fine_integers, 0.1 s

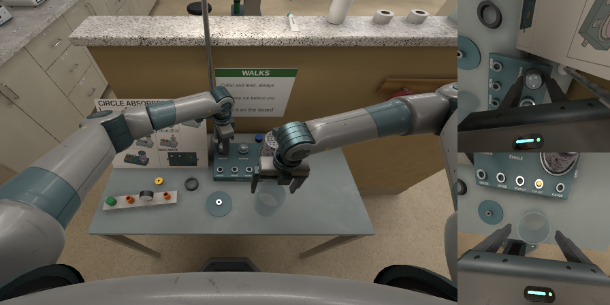R 398 -147 148, 0 1 -100, 0 -100 -1, 120. L 630 25 68, -1 0 -100, 94 35 -1, 56. Base. Head 0 55. Camera 129 -1 750, 57 0 -82, 0 -100 0
39809,-14720,14818,-31362,15,21,11959,62964,2494,6845,-17833,-25775,73,5617,0,0,0,17,9595

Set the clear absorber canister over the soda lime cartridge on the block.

39806,-14724,14824,-31361,14,20,11960,62981,2527,6848,-25308,-18453,39,5226,-9,6,5,24,9592
